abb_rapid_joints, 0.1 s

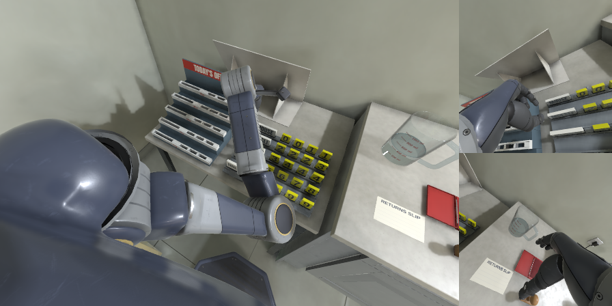R joints 59 69 -49 100 55 -97 19, 518 -327 1115, 0 0 -100, 100 0 0, 96, tips 15 -12 123, 21 106 124, 4 106 125, -13 107 122, -28 104 102. L joints -44 53 66 102 -33 -80 -21, 557 223 998, 9 -7 -99, -96 -27 -7, 10, tips 15 -29 125, 15 -64 125, 6 -43 74, -10 -40 66, -21 -39 60. Torso joints 620. Base. Head 32 56. Camera 94 36 1469, 48 30 -83, 53 -85 0
T_ROB_R: MoveAbsJ [58.5,68.8,-48.9,99.5,55.2,-97.1,18.9], vmax, fine, tool0;
T_ROB_R: g_MoveTo 96.0;
T_ROB_R: Set_thumb [14.9,-12.0,123.1];
T_ROB_R: Set_index [21.1,105.6,124.2];
T_ROB_R: Set_middle [3.9,106.3,125.3];
T_ROB_R: Set_ring [-12.5,106.7,121.6];
T_ROB_R: Set_little [-28.1,104.4,102.2];
T_ROB_L: MoveAbsJ [-44.1,52.6,66.3,102.5,-33.1,-80.2,-21.2], vmax, fine, tool0;
T_ROB_L: g_MoveTo 9.9;
T_ROB_L: Set_thumb [14.7,-28.7,124.8];
T_ROB_L: Set_index [15.3,-63.7,125.4];
T_ROB_L: Set_middle [6.1,-43.4,74.5];
T_ROB_L: Set_ring [-9.7,-40.0,65.8];
T_ROB_L: Set_little [-21.3,-39.3,59.5];
Set_torso [619.9];
Set_base [0.0,0.0,0.0];
Set_head [32.1,55.6];

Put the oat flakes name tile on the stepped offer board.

T_ROB_R: MoveAbsJ [58.8,68.8,-48.8,99.3,55.3,-97.0,18.4], vmax, fine, tool0;
T_ROB_L: MoveAbsJ [-47.8,47.7,69.3,103.5,-28.9,-79.2,-25.2], vmax, fine, tool0;
T_ROB_L: g_MoveTo 10.2;
T_ROB_L: Set_thumb [15.2,-29.0,124.5];
T_ROB_L: Set_index [15.1,-64.4,125.5];
T_ROB_L: Set_middle [6.1,-43.3,74.1];
T_ROB_L: Set_ring [-9.9,-40.8,65.3];
T_ROB_L: Set_little [-21.1,-39.3,59.7];
Set_torso [620.9];
Set_base [0.1,0.0,0.0];
Set_head [32.0,55.6];
